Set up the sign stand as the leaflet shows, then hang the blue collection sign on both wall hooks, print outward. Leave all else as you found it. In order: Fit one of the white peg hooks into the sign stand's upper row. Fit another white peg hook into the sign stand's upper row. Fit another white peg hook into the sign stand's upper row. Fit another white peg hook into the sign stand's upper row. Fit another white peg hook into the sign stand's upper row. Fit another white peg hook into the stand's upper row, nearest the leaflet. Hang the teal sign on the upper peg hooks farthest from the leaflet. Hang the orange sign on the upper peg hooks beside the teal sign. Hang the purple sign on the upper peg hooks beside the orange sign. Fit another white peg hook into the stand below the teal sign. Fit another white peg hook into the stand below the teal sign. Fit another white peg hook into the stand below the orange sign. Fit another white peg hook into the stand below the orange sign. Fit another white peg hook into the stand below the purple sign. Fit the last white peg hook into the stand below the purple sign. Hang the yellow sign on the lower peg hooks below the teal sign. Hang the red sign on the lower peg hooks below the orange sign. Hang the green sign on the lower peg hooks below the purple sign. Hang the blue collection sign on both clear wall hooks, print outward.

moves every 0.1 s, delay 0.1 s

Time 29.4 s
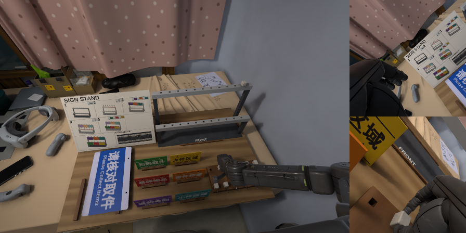C550 R556686327511599502484500599007t513526604i513553605m506537557r492534551l483533546e607593278 L399559267500600500516500401081t513510603i518411604m503410605r489410602l476412586e400531170 E492550

R500493499
R501487499e505490503
R501479499m500501498r500501498l500501499
R500473501
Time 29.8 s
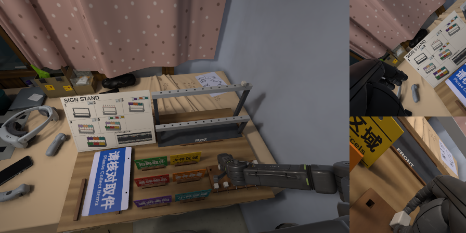C550 R556683326511599502484500599007t513526604i513553605m506537554r492533550l482533545e608592279 L399560267500600500516500401081t513510603i518411604m503410605r489410602l476412586e400531170 E492550

R501465506
R502457514
R505452526r500501499l500501499
R507450537
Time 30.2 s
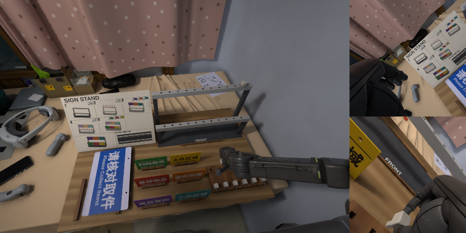C550 R556671330511599502484500599007t513526604i513553605m506538553r492534548l482534544e612586279 L399560267500600500516500401081t513510603i518411604m503410605r489410602l476412586e400531170 E492550

R508450544
R508450547
R508450547
R507449547e498478516
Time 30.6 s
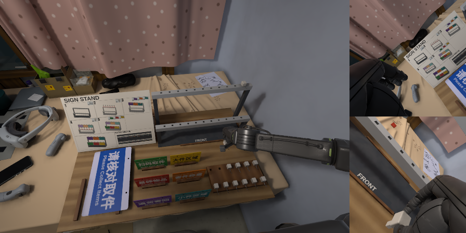C550 R558653345511599502484500599007t513526604i513553605m506538553r492535547l482535543e614577282 L399560267500600500516500401081t513510603i518411604m503410605r489410602l476412586e400531170 E492550

R507449547
R508449547
R508449546500501500500
R509449546
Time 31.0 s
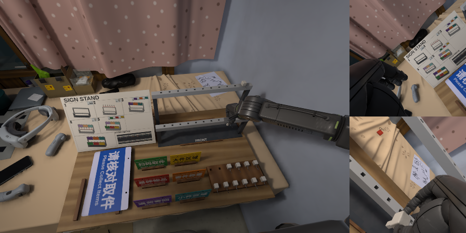C550 R561635362511599502484500599007t513526604i513553605m506538553r492535547l482535543e613570288 L399559267500600500516500401081t513510603i518411604m503410605r489410602l476412586e400531170 E492550

R508449546
R508450547
R506454549
R504460552e472486529
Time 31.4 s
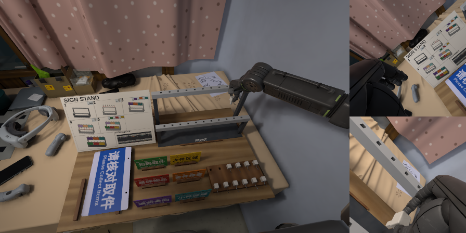C550 R563618379510599501484500599007t513526604i513553605m506538553r492535547l482535543e609565294 L399559267500600500516500401081t513510603i518411604m503410605r489410602l476412586e400531170 E492550

R500475552
R497489549
R497504535
R498511521
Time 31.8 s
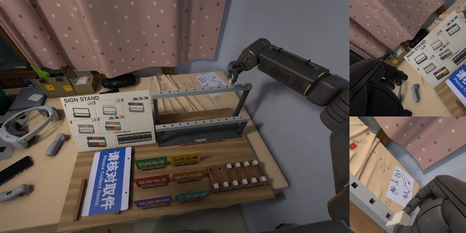C550 R563610397510599501484501599007t513526604i513553605m506538553r492535547l482535543e597562305 L399560266500600500516500401081t513510603i518411604m503410605r489410602l476412586e400531170 E492550

R500510508
R500506502
hold
hold
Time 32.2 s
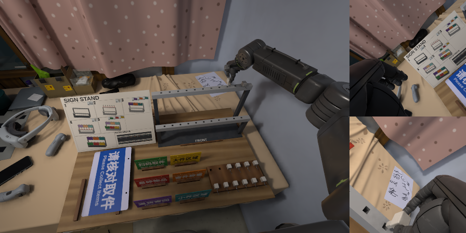C550 R562613401510599501484500599007t513526604i513553605m506538553r492535547l482535543e591563308 L399560266500600500516500401081t513510603i518411604m503410605r489410602l476412586e400531170 E492550

hold
R500500499
hold
R501500498
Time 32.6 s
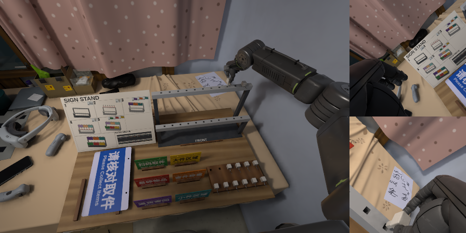C550 R562613401511599502484500599007t513526604i513553605m506538553r492535547l482535543e591564308 L399560266500600500516500401081t513510603i518411604m503410605r489410602l476412586e400531170 E492550

R501501497
R501502497
R500503497
R500503498
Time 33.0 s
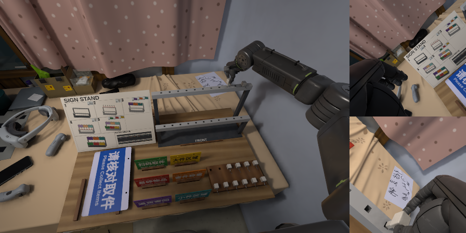C550 R562614401511599502484500599007t513526604i513553605m506538553r492535547l482535543e591564308 L399560266500600500516500401081t513510603i518411604m503410605r489410602l476412586e400531170 E492550

R500503499
R501503499
hold
hold
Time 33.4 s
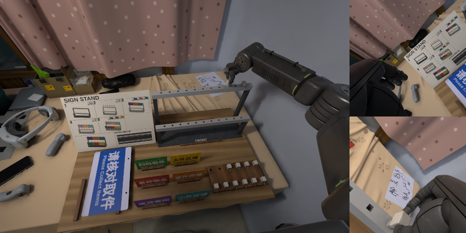C550 R562615400511599502484500599007t513526604i513553605m506538553r492535547l482535543e591564308 L399560266500600500516500401081t513510603i518411604m503410605r489410602l476412586e400531170 E492550

hold
R500503499
R500507499
R500510499
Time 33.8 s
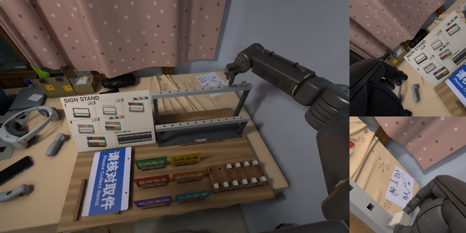C550 R562616401511599502484500599007t513526604i513553605m506538553r492535547l482535543e591565308 L399560266500600500516500401081t513510603i518411604m503410605r489410602l476412586e400531170 E492550

R500510499t502509498i501491498r500501500
Rt500503499i500497499
Rt500499500i500501500r500499500
R501500498i500501500r500499500
